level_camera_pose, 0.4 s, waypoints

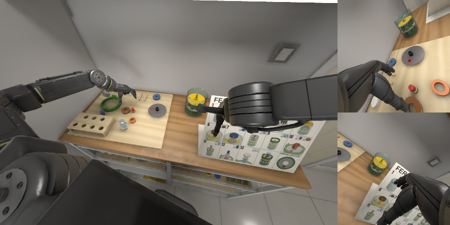R 170 318 228, 0 100 0, 41 0 91, 81, tips 13 -10 103, 18 89 104, 3 90 105, -11 90 102, -24 88 86. L -239 453 487, 1 100 1, -80 1 -60, 76, tips 12 5 105, 20 -84 106, 5 -84 106, -8 -33 55, -18 -33 50. Base. Head 24 49. Camera 1423, 0 76 65, 100 0 0
R543579307500600500541500591081t500500500i500500500m500500500r500500500l500500500 L440613372501600501420501440076t500500500i500500500m500500500r500500500l500500500 B500500500 E500500

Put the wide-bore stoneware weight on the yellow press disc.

L430625372500600501420500440076i500501500
